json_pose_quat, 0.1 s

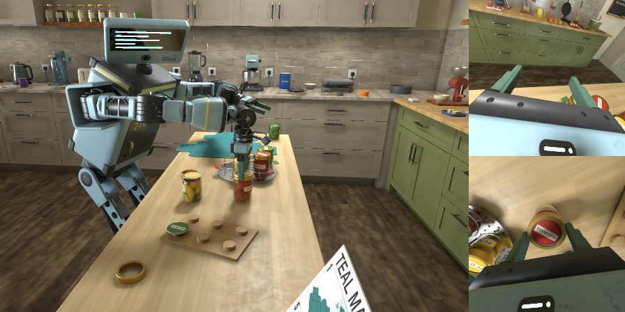R 648 -185 106, 0 0 -100, 18 -98 0, 71. L 589 279 251, 96 2 -27, 2 -100 0, 94. Base. Camera 1027 -1244 553, -34 88 -32, 93 37 1
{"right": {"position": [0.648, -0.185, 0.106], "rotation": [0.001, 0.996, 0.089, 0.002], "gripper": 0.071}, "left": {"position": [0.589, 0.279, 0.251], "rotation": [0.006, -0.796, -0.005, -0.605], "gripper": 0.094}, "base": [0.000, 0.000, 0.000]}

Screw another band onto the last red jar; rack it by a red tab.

{"right": {"position": [0.649, -0.186, 0.105], "rotation": [0.002, 0.989, -0.151, 0.002], "gripper": 0.058}}
